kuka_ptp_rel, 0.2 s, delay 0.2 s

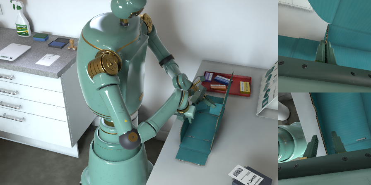R joints 43 32 -54 119 85 -97 10, 401 -51 70, 9 46 -88, 99 -10 5, 35. L joints 28 29 -57 117 4 -85 88, 506 116 64, 86 -3 -50, -4 -100 -1, 2. Torso joints 303. Base. Camera 666 -1429 1153, -29 78 -55, 94 33 -2

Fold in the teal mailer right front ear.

R: PTP_REL {A1 -5.33, A2 7.30, A3 5.71, A4 -1.00, A5 5.40, A6 8.49, A7 -14.46}
L: GRIP(0.0)
